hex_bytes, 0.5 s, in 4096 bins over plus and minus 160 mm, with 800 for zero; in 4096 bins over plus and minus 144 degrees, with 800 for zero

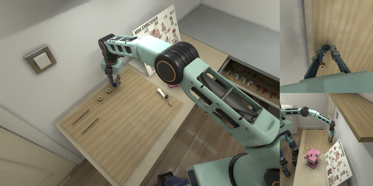R -115 690 524, 0 100 0, 94 0 -34, 25. Base. Camera 743, 4 83 56, 100 -4 0

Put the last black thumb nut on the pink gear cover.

9C1B525AE8048025D9FF7800800800
